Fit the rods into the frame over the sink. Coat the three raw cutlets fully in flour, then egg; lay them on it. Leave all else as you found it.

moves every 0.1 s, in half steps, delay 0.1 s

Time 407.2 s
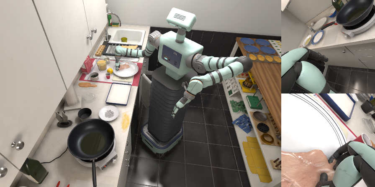C545 R447796633503599513475514404010t514522590i515553591m505537562e520751641 L562714426500600500574500567080t513510603i518411604m503411605e647647459

Rt500499500i500496500
Ri500495500
Ri500495500
R501502503
Ri500495500
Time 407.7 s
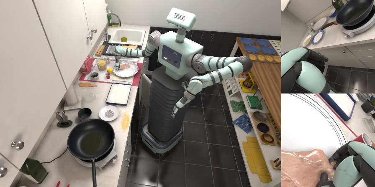C545 R448795633504599514475514404008t514522590i515548591m505537562e520751642 L562714426500600500574500567080t513510603i518411604m503411605e647647459

hold
Ri500495499
Ri501495499
R501502503
Ri501496499
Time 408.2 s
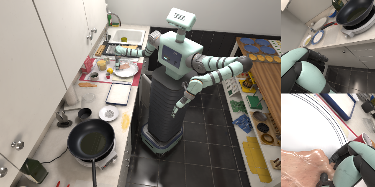C545 R448796633504599514475514404006t514522590i516544592m505537562e520751642 L562714426500600500574500567080t513510603i518411604m503411605e647647459

Rt500501500i500499499
Rt501506499i501495497m500500499
Rt501511497i501491494m500500497
Rt501513495i502489492
Rt502513495i502489493m500500497
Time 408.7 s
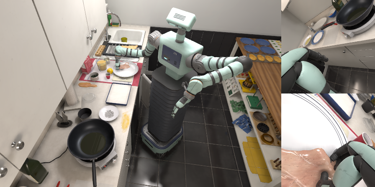C545 R448796634504599514475514404001t514525590i517540590m505537561e520751642 L562714426500600500574500567080t513510603i518411604m503411605e647647459

R500500500t502512495i502490493m500500497
Rt502512495
Rt501513495m500500498
Rm500500498
R500498500m500500498
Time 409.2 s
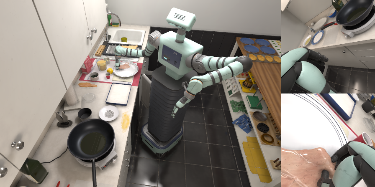C545 R448796634504599514475514404000t515527590i517538589m505537557e520751642 L562714426500600500574500567080t513510603i518411604m503411605e647647459

R500484500m500500498
R500466500m500500498
R503450504499498502500t502513494m500500498e503488520
R505438507500496504500e505484525
R508424511499494506500e507474538
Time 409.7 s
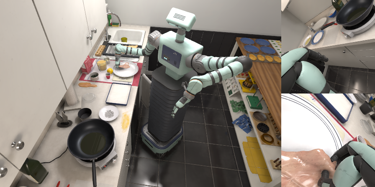C545 R448789634503599514476514404000t514528590i517538590m505538554e520749645 L562714426500600500574500567080t513510603i518411604m503411605e647647459

R509410514496492507500m500500499e506464548
R510406515496492507500e505458550
R511406513496492507500e503454549
R509408496495490504500e494452545
R505414473496486500500
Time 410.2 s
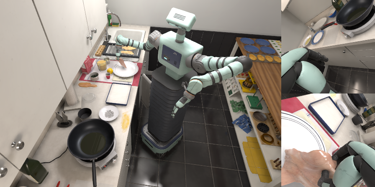C545 R450766637495599512481511402000t515528590i517538590m505538553e522739657 L562713426500600500574500567080t513510603i518411604m503411605e647647459

R499434443494484494500
R494456413494482490500
R491470398493482487500e438480492
R490478395493482487500e433488480
R492482396495484488500e432490475
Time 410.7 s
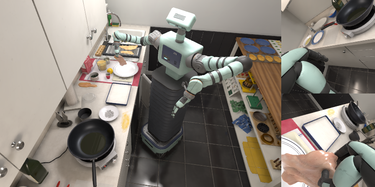C545 R450750620499600507497507400000t514528590i517538590m505538553e511729662 L562713426500600500574500567080t513510603i518411604m503411605e647647459

R494488397498484492500e433494469
R496492402500486496500e438500463
R496496410501488498500
R497502412504490502500
R497506412504490505500
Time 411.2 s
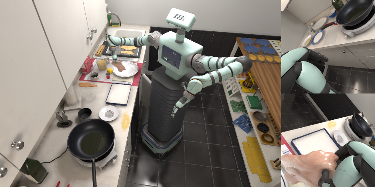C545 R448748593506600507512506401000t514528590i517538590m505538553e494727654 L561714426500600500574500567080t513510603i518411604m503411605e648648459

R497508412506490506500e454512441
R496508414506490506500e457514436
R496506427504492505500
R498504444503494504500
R502502467
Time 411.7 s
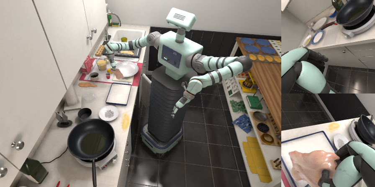C545 R446751570501599514521514403000t514528590i517538590m505538553e481729639 L561714426500600500574500567080t513510603i518411604m503411605e647647459

R502498488499498502500
hold
R502498501
hold
hold
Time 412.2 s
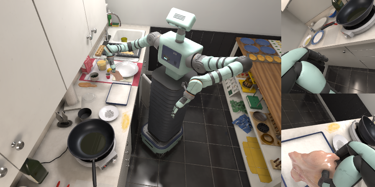C545 R446751566500599515523514404000t514528590i517538590m505538553e479729635 L562714426500600500574500567080t513510603i518411604m503411605e648647459

hold
hold
hold
hold
hold
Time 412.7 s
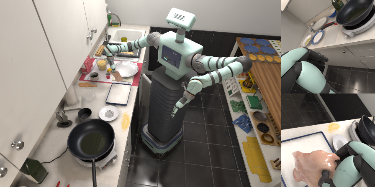C545 R446751565500599515522514404000t514528590i517538590m505538553e479729635 L561714426500600500574500567080t513510603i518411604m503411605e647647459

hold
hold
hold
hold
hold
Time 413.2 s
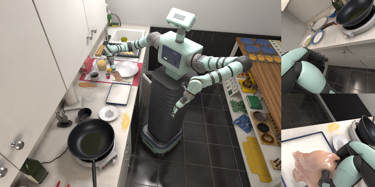C545 R446751566500599514522514404000t514528590i517538590m505538553e479729635 L561714426500600500574500567080t513510603i518411604m503411605e647647459

hold
hold
hold
hold
hold
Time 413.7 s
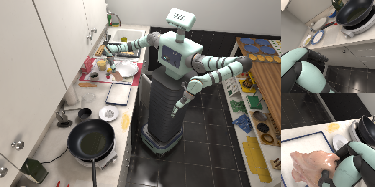C545 R446751566500599514522514404000t514528590i517538590m505538553e479729635 L561714426500600500574500567080t513510603i518411604m503411605e647647459

hold
hold
hold
R504518493504500505500
R505542482510500507500
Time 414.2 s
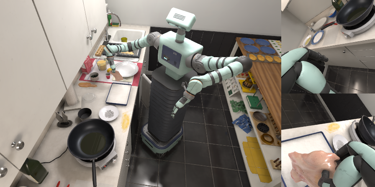C545 R446751566500599514522514404000t514528590i517538590m505538553e479729635 L561714426500600500574500567080t513510603i518411604m503411605e647647459

R508548468510500507500e505532464
R512546452509500505500e504534454
R515544442508500502500e502532449
R516544440505500503500
R518546441504500502500
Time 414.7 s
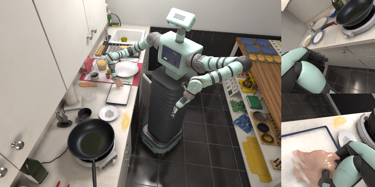C545 R448765555495597523522524405000t514528590i517538590m505538553e480737625 L561714426500600500574500567080t513510603i518411604m503411605e647647459

R518546441502500501500
R518548446
R517552448
R516554449499500502500e523528449
R513550450e523524449
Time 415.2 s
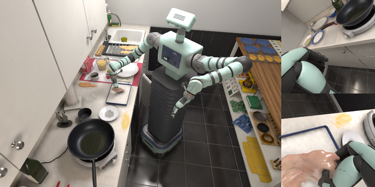C545 R452779539495597526522526406000t514528590i517538590m505538553e483745610 L562714426500600500574500567080t513510603i518411604m503411605e648647459

R513542459
R509530471
R504516484
R503504495
R502500501500500500500
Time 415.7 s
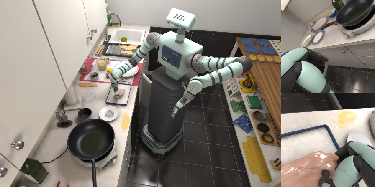C545 R455790528494597526521526406000t514528590i517538590m505538553e487748600 L562714425500600500574500567080t513510603i518411604m503411605e648647459

hold
R501496503
hold
hold
hold
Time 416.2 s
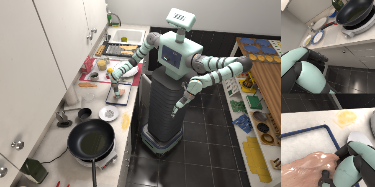C545 R455790528494596526522526406000t514528590i517538590m505538553e487749600 L562714425500600500574500567080t513510603i518411604m503411605e648647459

hold
R502498505
hold
hold
hold
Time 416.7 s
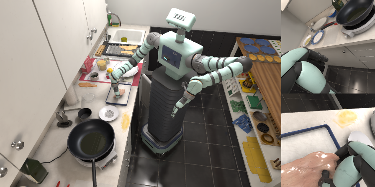C545 R455790529494596526522526406000t514528590i517538590m505538553e487749601 L562714425500600500574500567080t513510603i518411604m503411605e648647459

R500496500
hold
hold
hold
R503498499t502512494
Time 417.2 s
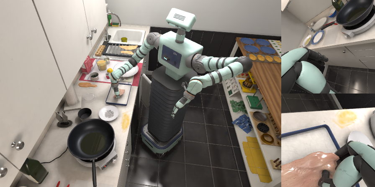C545 R455790528494596526522526406000t514528590i517538590m505538553e487749600 L562714425500600500574500567080t513510603i518411604m503411605e648647459

R502498496t501504498i500500498m500500502
R503496495t500492501i498518502m500499506
R504496493t498484501i496528501m500500506
R504496493t499483501i497527501m500499505
R501496494i498522498m500500505
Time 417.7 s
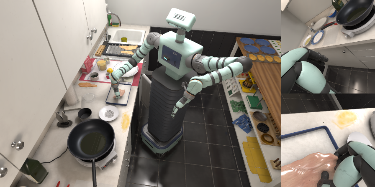C545 R455790527494596526522526406009t513523591i515552592m505537557e487748599 L562714425500600500574500567080t513510603i518411604m503411605e648647459

R503492490t500495499i499507499
R504484484i500501500m500500503
R505476482i500497501
R505466487
R502444501496506500500
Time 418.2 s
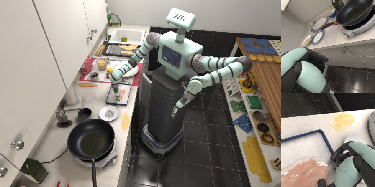C545 R456787523494596526521526406029t513511590i513569591m505537562e486747596 L562714425500600500574500567080t513510603i518411604m503411605e648647459

R495432522491514500500
R486438547485526499500e502502551
R478448566478534499500e520512569
R476456574475538500500
R476460574478538499500
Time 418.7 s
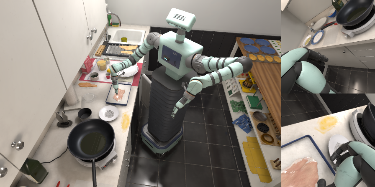C545 R454772530498599515504515401028t513511590i513568591m505537563e486747607 L562714425500600500574500567080t513510603i518411604m503411605e648647459

R482470559482532500500
R488480539487522500500
R493486521494512499500
R497492510
hold
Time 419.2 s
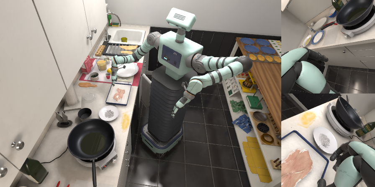C545 R450765543500600500479500402028t513511590i513568591m505537563e492749620 L562714426500600500574500567080t513510603i518411604m503411605e647647459

hold
hold
R507522483500514500500
R513548464503528499500e537534461
R517560455504532497500e545538449
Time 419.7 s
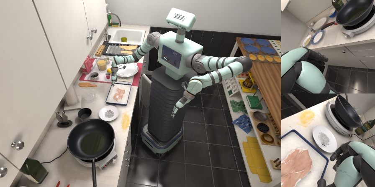C545 R450767542500600500475500403028t513511590i513568591m505537563e493750619 L561714426500600500574500567080t513510603i518411604m503411605e647647459

R518564449504536497500
R518566449504538500500
R517564452504534500500
R514554465503526499500
R511542476502520501500
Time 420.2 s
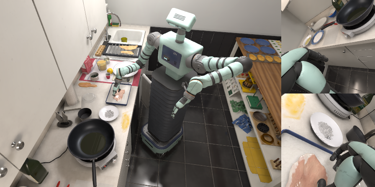C545 R454786528503600504445505417028t513511590i513568591m505537563e504758605 L562714425500600500574500567080t513510603i518411604m503411605e647647459

R507530488502512501500
R502522496
R502520501
R501516503
R501510503
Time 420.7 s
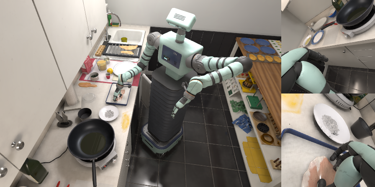C545 R456795524504600505437506423028t513511590i513568591m505537563e508759601 L562714425500600500574500567080t513510603i518411604m503411605e648647459

R501504503
hold
hold
R500504504501500498500t501502500i500497500
Rt501505500i500495500
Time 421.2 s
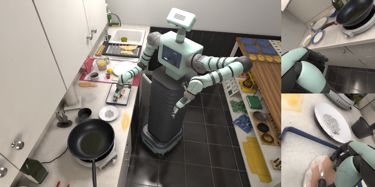C545 R456796524504600505437506423028t513511590i513568591m505537563e508759601 L562714426500600500574500567080t513510603i518411604m503411605e648647459

R502502505504500497500
R502502505505500496500i501496501
R502502505505500496500i501496501
R502502505505500496500t501503500i501496501
R502502505505500496500i500496501
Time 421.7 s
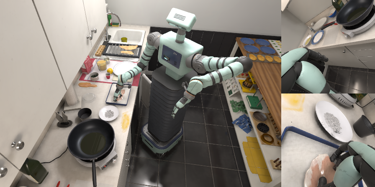C545 R456796524506599508437510423022t513515590i514563591m505537563e507759600 L562714425500600500574500567080t513510603i518411604m503411605e648647459

R502502505505500496500t501503500i500496501
R502502505505500496500i500496501
R502504505504500497500t500504500i500496501
R503504506t500504500i500496500
R502502508t500504500i500496501
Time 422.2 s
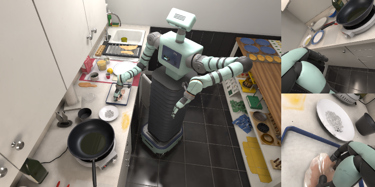C545 R456796525509599511437514424017t514518590i514558591m505537563e507759598 L562714425500600500574500567080t513510603i518411604m503411605e648647459

R502502508t501504500i501496501
R503502506t501504500i501496501
R503500506i501495500
R503500506t500504500i500495500
Rt500504500i500495500
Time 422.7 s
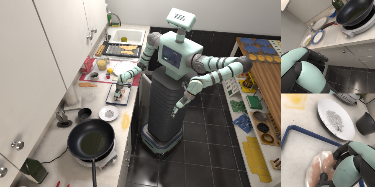C545 R457796526509599511437515424010t514522590i515553592m505537563e507759599 L562714425500600500574500567080t513510603i518411604m503411605e648647459

Ri500495500
Rt500504500i500495500
Ri500495500
Rt501504500i501495500
Rt501499500i501495500
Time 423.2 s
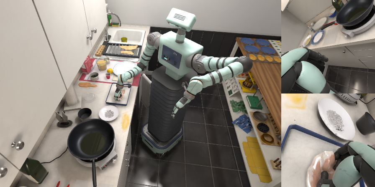C545 R457796526510599512437515424004t514525591i515547592m505537563e508759599 L562714425500600500574500567080t513510603i518411604m503411605e648647459

Rt500499500i501495499
Ri501495498
Ri501495498
Ri500497499
Rt500506498i500496497m500500499
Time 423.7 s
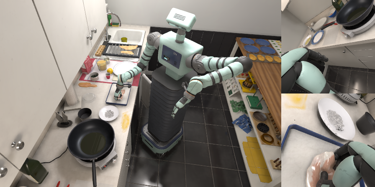C545 R457796526510599512437515424003t514524591i517543592m505537563e508759599 L562714425500600500574500567080t513510603i518411604m503411605e648647459

Rt501511495i501492494m500500497
Rt502514493i503489492
Rt502513494m500500497
Rt502513495i502490494m500500497
hold
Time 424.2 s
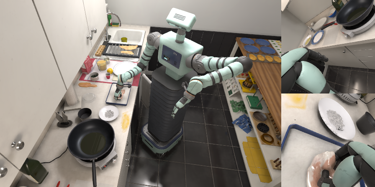C545 R457796526510599512437515424000t515528589i517540589m505537560e508759599 L562714425500600500574500567080t513510603i518411604m503411605e648647459

R501494503m500500497
R501480503t501514494i502490493
R501464503497496501500m500500497
R507452504492486507500t502514493
R513444505484476512500i503489492m500500498
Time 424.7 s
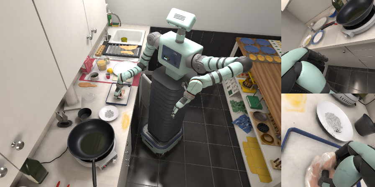C545 R458792526509599511438514423000t514528590i517540590m505537556e507759599 L562714425500600500574500567080t513510603i518411604m503411605e648647459

R520434506479466518500m500501498
R523426508475460521500
R523426503475454516500
R522426498477450513500
R519430490484448505500
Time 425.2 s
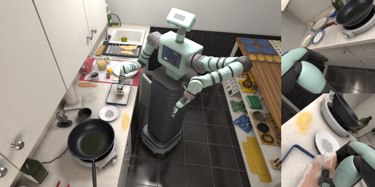C545 R462774526493599492467490406000t514528590i517539590m506538553e505758611 L562714426500600500574500567080t513510603i518411604m503411605e648647459

R516432479492446498500e431466497
R512436473497446494500e424460477
R511442472500448491500e426454469
R509456480502460492500e443462472
R507468488500474496500
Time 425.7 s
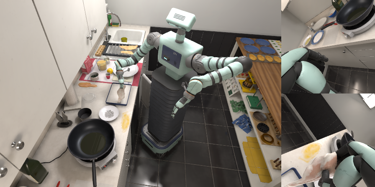C545 R467757520501598482516482403000t514529590i517539590m506538553e487748610 L562714425500600500574500567080t513510603i518411604m503411605e647647459

R505482496499486497500
R502490501
hold
R501496503500500500500
hold
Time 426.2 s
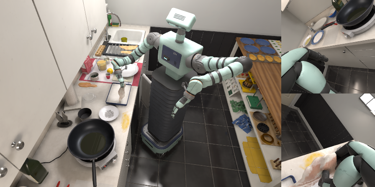C545 R468753518505598483527482406000t514529590i517539590m506538553e482744607 L562714426500600500574500567080t513510603i518411604m503411605e648647459

hold
hold
hold
hold
hold
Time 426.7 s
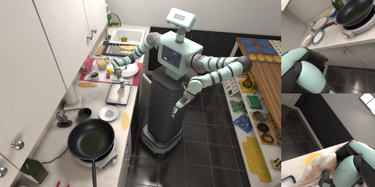C545 R468753518505598483528482406000t514529590i517539590m506538553e482744607 L561714425500600500574500567080t513510603i518411604m503411605e648647459

hold
hold
hold
hold
R500522509
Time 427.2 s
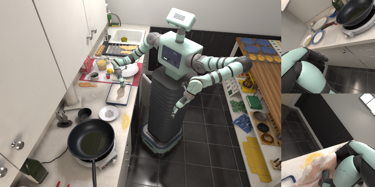C545 R468753518505598483527482406000t514529590i517539590m506538553e482744607 L562714425500600500574500567080t513510603i518411604m503411605e648647459

R500548518502498501500
R493554535
R486552552500500500500
R481554560e535516541
R478554563e535514537
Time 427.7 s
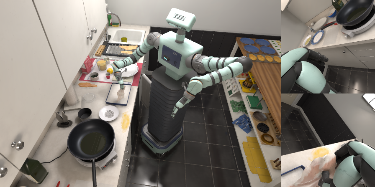C545 R466765525505599484528483406000t514529590i517539590m506538553e488748614 L562714425500600500574500567080t513510603i518411604m503411605e648647459

R479556561e531512535
R479558557e529510531
R480560555e527508526
R481558553e525506520
R484548546
